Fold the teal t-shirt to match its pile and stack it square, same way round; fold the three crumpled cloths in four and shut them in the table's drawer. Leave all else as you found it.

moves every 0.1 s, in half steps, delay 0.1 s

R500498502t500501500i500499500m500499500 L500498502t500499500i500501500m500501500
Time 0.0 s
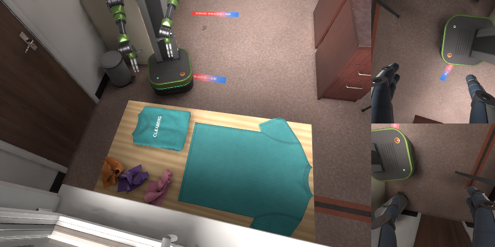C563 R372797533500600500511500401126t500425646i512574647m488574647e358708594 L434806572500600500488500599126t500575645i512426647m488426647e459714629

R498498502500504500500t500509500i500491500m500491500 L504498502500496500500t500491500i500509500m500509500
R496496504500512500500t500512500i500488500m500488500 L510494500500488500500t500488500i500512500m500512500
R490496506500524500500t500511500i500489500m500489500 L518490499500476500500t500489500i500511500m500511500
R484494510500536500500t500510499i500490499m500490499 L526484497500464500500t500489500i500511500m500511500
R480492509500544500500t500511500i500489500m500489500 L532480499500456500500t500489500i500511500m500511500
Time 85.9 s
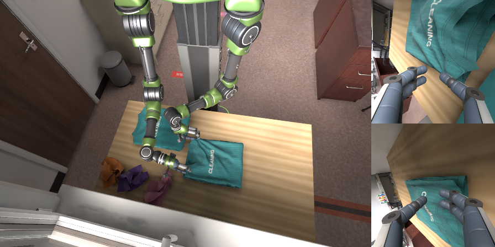C563 R470786322564574480431567525023t500479646i512520647m488520647e429740423 L482786371566574487425566494024t500521645i512480647m488480646e530746426

R501500502513504540500 L499500504505498542500
R500504500513504540500 L497504505507498542500
R503508501513502542500 L497510503509500541500
R500512500515502541500 L497514503509500541500
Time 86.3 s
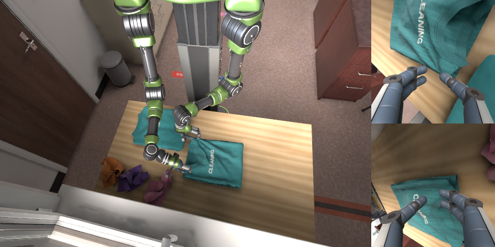C563 R469787322545588485418548532023t500479646i512520647m488520647e431740422 L481786371546588490411546495024t500521645i512480647m488480646e537747431

R501514502513502542500 L499516503509500541500
R501516502513504540500 L499518504509500541500
R501516502513504540500 L499518504509500541500
R501516502513502540500 L499518504509500541500
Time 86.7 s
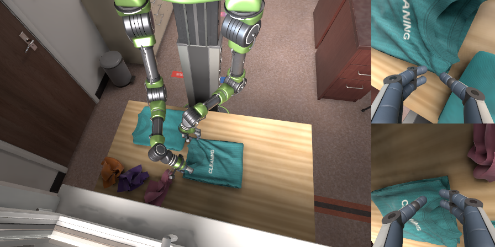C563 R469789322523597492410524536023t500479646i512520647m488520647e434739419 L480789372524597495403524496024t500521645i512480647m488480646e543746436

R501516502513502534500 L499514503507500536500
R500510500508502527500 L499512503505500528500
R501506502505502515500 L499506503503500516500
hold
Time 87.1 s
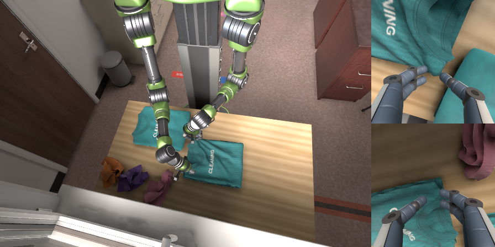C563 R468792322503600499408503538023t500479646i512520647m488520647e438737415 L480792372503600499400503497024t500521645i512480647m488480646e546746442

L499500503
hold
hold
R501514502 L501516502
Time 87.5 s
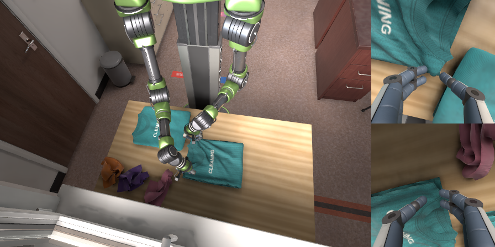C563 R468792322500600500408500538023t500479646i512520647m488520647e438736415 L479792372500600500400500497024t500521645i512480647m488480646e547746443

R503530501 L502532499
R504544501 L504544499
R504544501500498500500 L504546499
R503532501 L503532501498498501500
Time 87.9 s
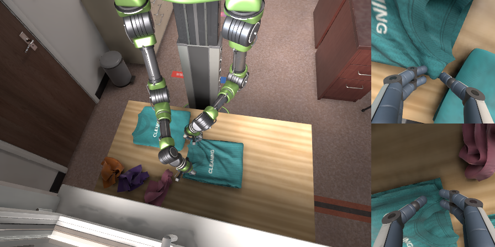C563 R469796322500600500408500538023t500479646i512520647m488520647e438736414 L480797372500600500400500497024t500521645i512480647m488480646e547746443

hold
R501504502500500500500 L501504502
hold
L501500502
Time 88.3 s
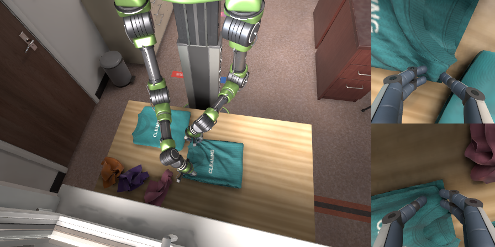C563 R469801322500600500407500538023t500479646i512520647m488520647e439736414 L480801372500600500400500496024t500521645i512480647m488480646e547746443

R499500503
hold
hold
R499498503
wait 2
R499504503 L501504502
R499512503 L501510502501502502500
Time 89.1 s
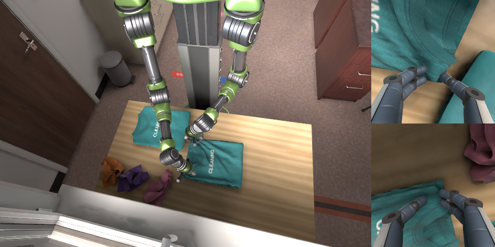C563 R469801322500600500407500538023t500479646i512520647m488520647e439736414 L480801372500600500400500496024t500521645i512480647m488480646e547746444

R499518503 L501514502
R501516502 L499514503
R501514502 L498510501
R501510502 L500508500
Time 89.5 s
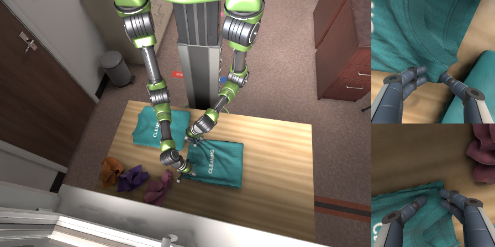C563 R469803322500600500407500538023t500479645i512520647m488520646e439736414 L480803372499600500400499497024t500521645i512480646m488480646e547746444

R499508503t500499500
hold
hold
Rt500498501 L499506503
Li500499501
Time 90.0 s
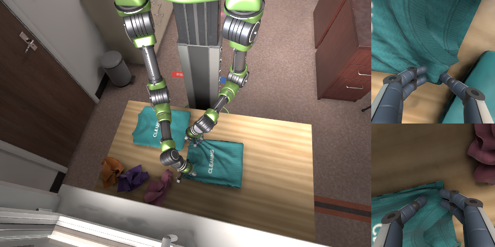C563 R469804322500600500407500538023t500480645i512520646m488520646e439736413 L480803372499600500400499497024t500521645i512480646m488480646e547746443

R499506503
L501504502502500499500
hold
Rt500498501
Li500499502
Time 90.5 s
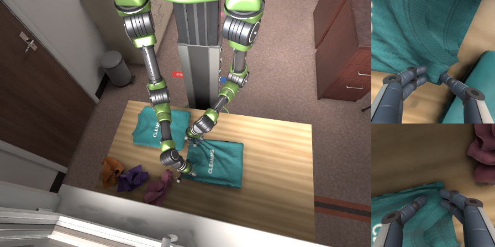C563 R469804322500600500407500538023t500479645i512520646m488520646e439736413 L480803372500600500400500497024t500521645i512480646m488480646e547746443

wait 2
Rt500504500i500495500m500496500 Lt500496500i500505500m500505500
hold
Rt500504500m500496500 Lt500496500i500505500m500505500
R499508504t500504500i500495500m500495500 L499506503t500495500i500499500m500505500
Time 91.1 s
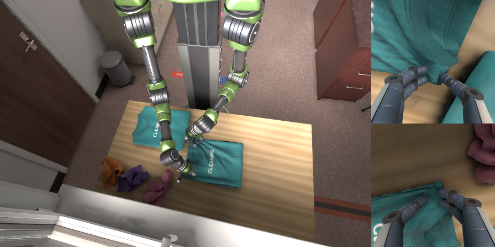C563 R469804322500600500407500538019t500481645i512517647m488518646e439736413 L480803372500600500400500497019t500519645i512482646m488483647e547746443

Rt500504500i500495500 Lm500505500
R499506504t500499500i500495500m500495500 Lt500495500m500505500
Ri500495500m500495500 Lt500495500m500505500
Ri500494500m500495500 Lt500494500i500498501m500505500
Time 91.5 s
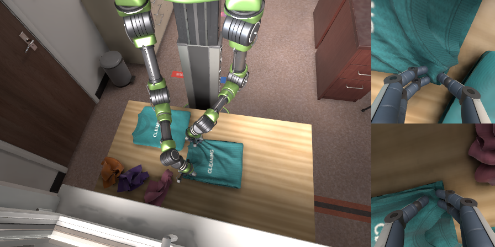C563 R469804322500600499407501538013t500483645i512513647m488514647e439736413 L480803372500600500400500497013t500515646i512481646m488488647e547746443

R499508503i500494500m500494500 Lt500494500m500506500
Rt500499501i500494500m500494500 L501506502t500493500m500506500
Ri500494499m500494499 Lt500493499m500507499
R499506504i500493499m500493499 Lt500492499m500507499
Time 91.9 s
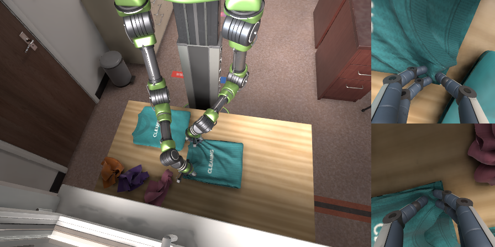C563 R469804322500600500407500538010t500481645i512507647m488510647e439736413 L480803372500600500400500497007t500511647i512480646m488492648e547746443

Rm500493499 Lt500487494i500507499m500510496
Lt500476486i500516495m500519490
Rm500494499 Lt500467477i500524490m500528483
Rt500510496i500491496m500492496 Lt500470479i500522491m500528484
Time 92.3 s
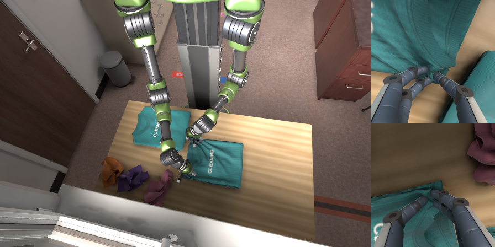C563 R469804322500600500407500538006t500481645i512502647m488505647e439736413 L480804372500600500400500497001t500506646i512483645m488493648e547746443

Rt500522490i500483491m500483491
Rt500530484i500476485m500477486 Lt500471481
Rm500481489
R501504502 L499506503
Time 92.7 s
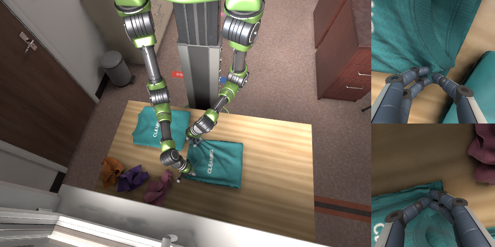C563 R469804322500600500407500538000t500488642i512500646m488498644e439736413 L480804372500600500400500497000t500505645i512486644m488493648e547746443

R501506502t500523487m500486491
hold
hold
R501506502
L500506500
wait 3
R501498502 L501498502
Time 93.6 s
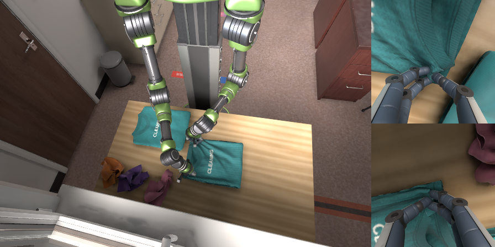C563 R469804322500600500407500538000t500489642i512500646m488495643e439736413 L480804372500600500400500497000t500505645i512486644m488493648e547746443

R501488502 L501488502498500501500
R503474501500502500500 L503476501
R506458498498502501500 L504462501496500501500
R510450499496502501500 L508454499496500501500
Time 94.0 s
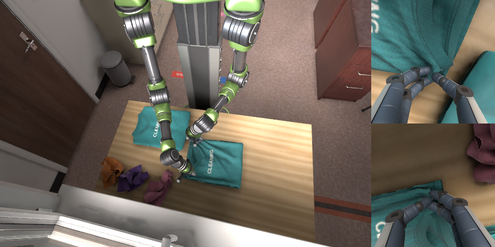C563 R469802322500600500408500538000t500489642i512500646m488495642e439736414 L480802372500600499400500497000t500505645i512487644m488493648e547746444

R515448500494502502500 L515450500494498502500i500517493
R519450500494504502500 L518450498494498502500
R522450497494504502500 L520450498492496502500
R522450497492504502500 L520450498
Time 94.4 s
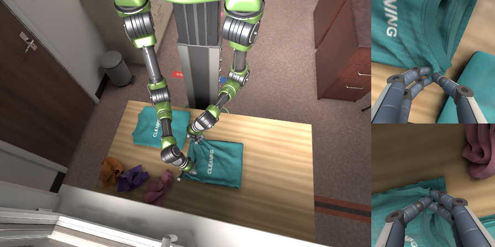C563 R472794322499600497408500540000t500489642i512500646m488495642e439737415 L483794371499600496400499496000t500505645i512488644m488493648e548745446

R522450495 L520452498492496501500
R518458498494502500500 L518460498
R514466498496502499500 L515468500494498500500
R509480501
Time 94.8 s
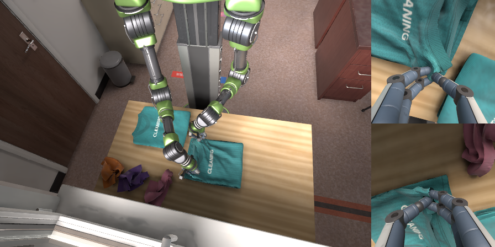C563 R475786321498600493409501541000t500489642i512500646m488495642e441737416 L486786371498600493400498494000t500505645i512488644m488493648e549745448

R503490501
R501496502498500501500 L501498502
hold
hold
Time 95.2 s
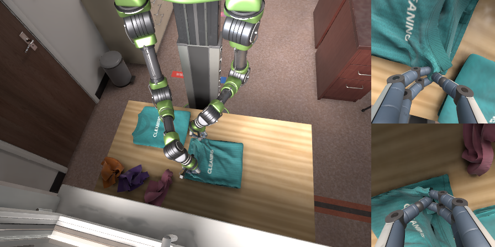C563 R476785321498600492409502541000t500489642i512500646m488495642e441737416 L487785370498600491400498494000t500505645i512488644m488493648e549745449

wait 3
L499498503
hold
hold
R492504502 L495504504
R485508505502500499500 L489510504503500501500
R473516507504498499500 L481516506504500501500
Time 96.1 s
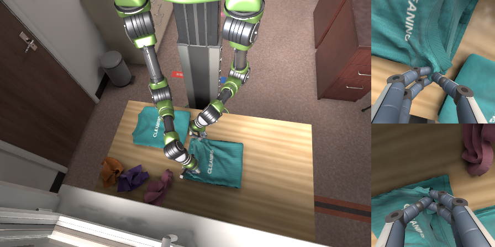C563 R476785321498600492409502541000t500489642i512500646m488495642e441737416 L486784370498600491400498494000t500505645i512488644m488493648e549745449

R464522507506498498500 L475522506506500500500
R459526509506498498500 L471526507506502498500
R457528510506498500500 L471528507506502498500
R459530509506498500500 L473530508506502498500
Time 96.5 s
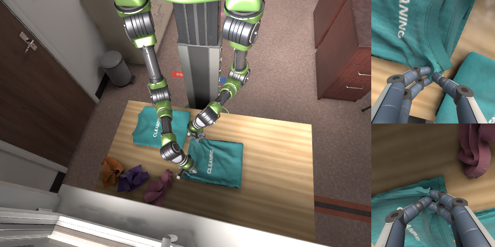C563 R471788321499600495409501541000t500489642i512500646m488495642e439737416 L483788371498600495400498494000t500505645i512488644m488493648e549745447

R464534507504496499500 L475534508506502498500
R466538506504496499500 L477538507506502500500
R472540505504496499500 L479540507
R476534503504498501500 L483536507504502501500
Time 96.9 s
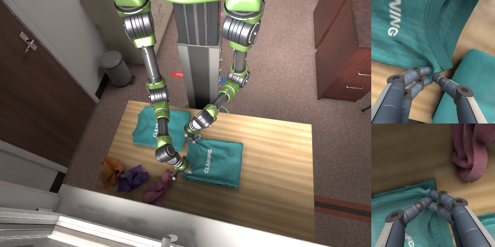C563 R464794323500600498408500539000t500489642i512500646m488495642e437738417 L479794372499600498400499496000t500505645i512488644m488493648e548746443

R482526504504500499500 L487528506
R489514504502500499500 L493516504502502499500
L497506503
hold
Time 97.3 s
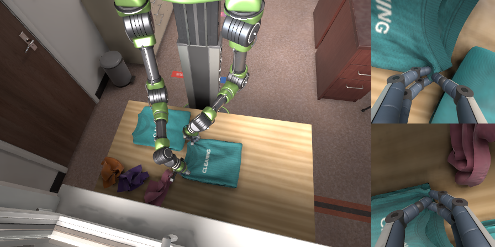C563 R461799323500600500408500538000t500489642i512500646m488495642e436737416 L476799373499600500400499497000t500505645i512488644m488493648e547746442

hold
hold
hold
hold
R500498500
hold
hold
hold
R501498502
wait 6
Rt500522488i500478486m500488492 Lt500472482m500527485
Rt500514494i500489492m500498497 Lt500483489i500510496m500517490
Rt500499501i500508499m500515503 Lt500503498i500499501m500499497
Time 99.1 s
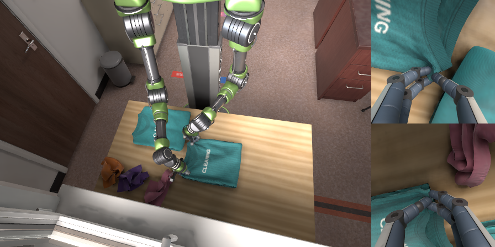C563 R461799323500600500408500538000t500489642i512500646m488495642e436737415 L476799373500600500400500497000t500505645i512488644m488493648e547746442

Rt500490503i500519500m500525504 Lt500516501i500492503m500487499
Rt500486504i500520501m500524504 Lt500518501i500491502m500485499
Rm500516502 Lt500517502i500492502m500486500
Rt500495501i500507501m500506501 Lt500506500i500496500m500494500
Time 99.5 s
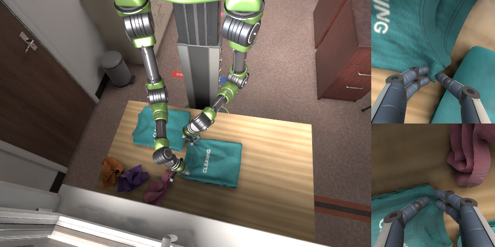C563 R461799323500600500408500538016t500482644i512515646m488515646e436737415 L476799373500600500400500497017t500517645i512482646m488484646e547746442

Rt500499500i500501500 Lt500501500i500499500m500499500
Rt500501500 Lt500498500
hold
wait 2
R503484501t500496500i500504500m500504500 L500484500t500504500i500496500m500496500
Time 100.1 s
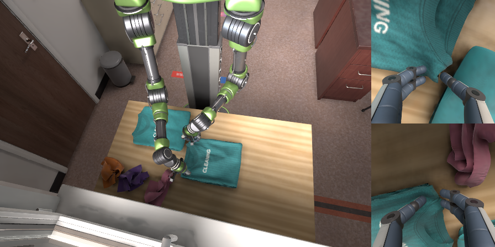C563 R461799323500600500408500538026t500478645i512521647m488521647e436737415 L476799373500600500400500497026t500522645i512479647m488479646e547746442

R506466500 L506468498
R526452496i500503500 L521452493499500498500
R548450493 L541448489
R572458488 L562458484
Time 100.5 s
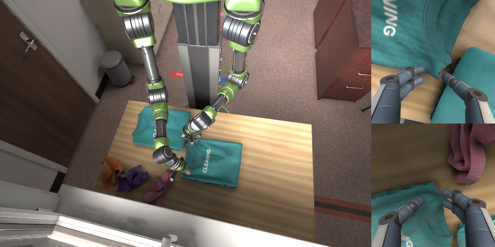C563 R463794322500600500408500538033t500474645i512525647m488525647e436737415 L478794372500600500400500497034t500526645i512475647m488475646e547746442

R587468485 L576470482
R595478482 L582480480
R597482482 L582484480
R595484482 L581484478
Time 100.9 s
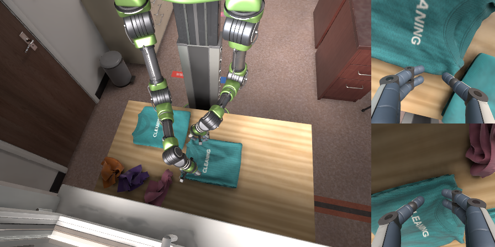C563 R477789320500600500408500538033t500474645i512525647m488525647e441734411 L490789369500600500400500497034t500526645i512475647m488475646e546745445

R593484483 L580484481
R579486485 L569486484
R562488489 L555490487
R538492494 L532494494
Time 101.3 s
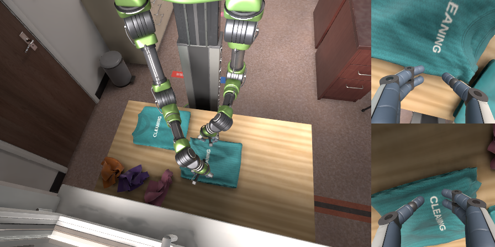C563 R492787316500600500408499538034t500474645i512525647m488525647e448730406 L503787366500600500400500497034t500526645i512475647m488475646e544745448

L514496498
hold
hold
hold
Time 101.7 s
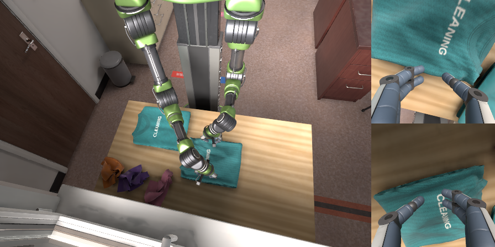C563 R495786316500600500408500538034t500474645i512525647m488525647e450728404 L506786365500600500400500497034t500526645i512475647m488475646e543745448

hold
B500501500
B500508500
B500521501
B500536501
